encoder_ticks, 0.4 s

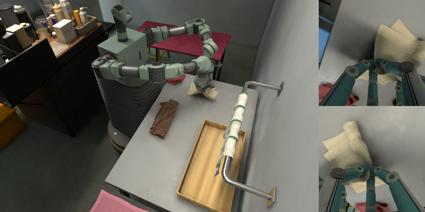R joints 102 -8 -105 60 -94 91 -6, 533 131 835, -2 12 -99, -73 -68 -6, 4, tips 0 -16 145, 2 -1 146, -12 4 146. L joints 100 47 -98 101 -110 98 6, 509 233 836, 3 -12 -99, 96 -29 6, 4, tips 0 17 146, 3 2 147, -9 -2 147. Torso joints 210. Base. Camera 935 -808 1769, -43 53 -73, 81 59 -4
3210,1958,851,2734,980,3078,1985,4,0,-16,145,2,-1,146,-12,4,146,3191,2584,929,3195,792,3161,2116,4,0,17,146,3,2,147,-9,-2,147,210,0,0,2048

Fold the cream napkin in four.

3263,1994,870,2804,976,3077,2036,2,0,-8,142,-13,-7,136,3,-2,138,3243,2575,940,3216,785,3193,2123,6,0,8,142,-14,8,136,7,4,137,210,0,0,2048
